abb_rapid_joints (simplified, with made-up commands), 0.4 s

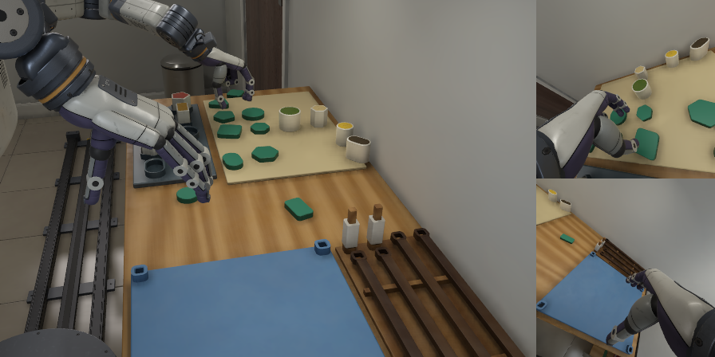R joints 54 116 -37 131 -81 61 -154, 371 -414 273, 0 0 -100, 100 0 0, 96, tips 15 -12 123, 21 106 124, 4 106 125, -13 107 122, -28 104 102. L joints 76 59 -84 115 41 -75 89, 574 258 92, 11 -11 -99, -91 -40 -6, 53, tips 15 -13 124, 24 -81 125, 6 -81 125, -10 -40 66, -22 -39 59. Torso joints 618. Base. Camera 397 -931 582, 18 84 -51, 98 -21 -1
T_ROB_R: MoveAbsJ [54.2,116.2,-36.7,130.8,-80.9,61.1,-153.8], v10, fine, tool0;
T_ROB_R: g_MoveTo 96.0;
T_ROB_R: Set_thumb [15.0,-12.0,123.1];
T_ROB_R: Set_index [21.1,105.7,124.2];
T_ROB_R: Set_middle [4.0,106.3,125.3];
T_ROB_R: Set_ring [-12.5,106.7,121.6];
T_ROB_R: Set_little [-28.1,104.4,102.2];
T_ROB_L: MoveAbsJ [76.3,58.8,-84.4,115.3,41.4,-75.3,88.9], v10, fine, tool0;
T_ROB_L: g_MoveTo 53.0;
T_ROB_L: Set_thumb [15.1,-12.8,124.3];
T_ROB_L: Set_index [23.7,-80.9,125.3];
T_ROB_L: Set_middle [6.3,-80.8,124.9];
T_ROB_L: Set_ring [-9.8,-40.2,65.8];
T_ROB_L: Set_little [-21.6,-38.6,59.3];
Set_torso [617.8];
Set_base [0.0,0.0,0.0];

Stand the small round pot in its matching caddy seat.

T_ROB_R: MoveAbsJ [54.3,116.3,-36.9,130.8,-80.8,61.0,-153.9], v10, fine, tool0;
T_ROB_L: MoveAbsJ [75.4,40.1,-81.4,95.5,36.5,-83.3,103.5], v300, fine, tool0;
T_ROB_L: g_MoveTo 53.2;
T_ROB_L: Set_thumb [15.1,-12.7,124.3];
T_ROB_L: Set_index [23.7,-81.1,125.3];
T_ROB_L: Set_ring [-9.8,-40.1,65.8];
T_ROB_L: Set_little [-21.1,-38.7,58.7];
Set_base [0.0,-0.1,0.0];
